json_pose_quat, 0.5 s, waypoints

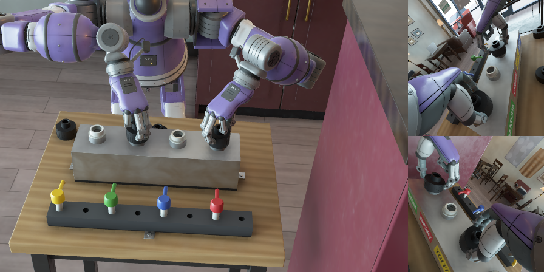R 496 -35 961, 1 1 -100, 94 34 1, 47, tips 14 15 124, 24 77 125, 6 76 125, -10 43 56. L 521 163 962, 1 0 -100, -60 80 0, 47, tips 16 -14 124, 23 -77 125, 6 -76 126, -10 -43 55. Base. Camera 1550 -22 1789, -77 11 -63, 10 99 5
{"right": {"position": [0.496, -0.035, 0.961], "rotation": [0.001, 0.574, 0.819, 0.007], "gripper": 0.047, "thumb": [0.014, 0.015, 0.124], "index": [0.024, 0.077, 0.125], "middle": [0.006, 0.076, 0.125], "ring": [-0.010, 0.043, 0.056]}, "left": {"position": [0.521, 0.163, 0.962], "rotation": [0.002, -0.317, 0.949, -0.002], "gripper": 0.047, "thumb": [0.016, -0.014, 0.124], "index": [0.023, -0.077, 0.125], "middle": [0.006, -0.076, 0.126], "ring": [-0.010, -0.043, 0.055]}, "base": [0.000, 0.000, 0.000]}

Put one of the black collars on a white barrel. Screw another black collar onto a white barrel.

{"right": {"position": [0.495, -0.035, 0.961], "rotation": [-0.001, 0.574, 0.819, 0.003], "gripper": 0.049, "thumb": [0.014, 0.013, 0.124], "index": [0.024, 0.078, 0.125], "middle": [0.006, 0.077, 0.125], "ring": [-0.010, 0.042, 0.056]}, "left": {"position": [0.521, 0.163, 0.961], "rotation": [0.001, -0.316, 0.949, -0.001], "gripper": 0.049, "thumb": [0.016, -0.013, 0.124], "index": [0.024, -0.079, 0.125], "middle": [0.005, -0.077, 0.126], "ring": [-0.010, -0.043, 0.056]}}
